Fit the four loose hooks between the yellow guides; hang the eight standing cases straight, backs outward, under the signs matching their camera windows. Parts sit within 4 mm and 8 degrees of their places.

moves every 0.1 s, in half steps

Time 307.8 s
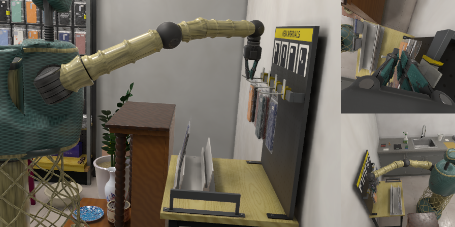C513 R604552719500599510600501492008e499506656

R500500498
hold
hold
hold
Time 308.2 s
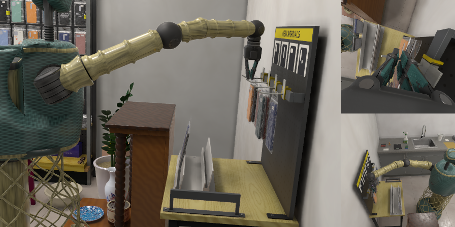C513 R605552719500599510600501492008e499506656

hold
hold
hold
R496488500
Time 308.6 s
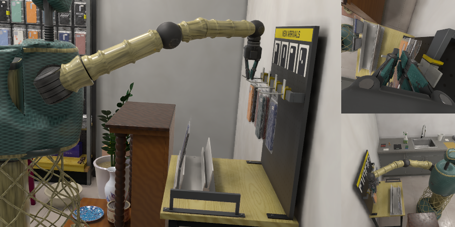C513 R604552719500599510600501492008e499506656

R488474497
R467464484502500500500e483446451
R448462469504500500500e473422415
R433472450506500500500e464412392
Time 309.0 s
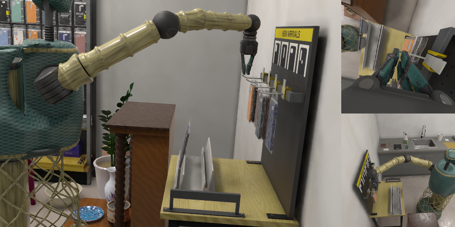C513 R598546716501599511600500492008e495495646

R425494442506500502500e460418382
R419512444508500504500e459432380
R417524446510500503518e460448382
R415532449512502503500e462464386
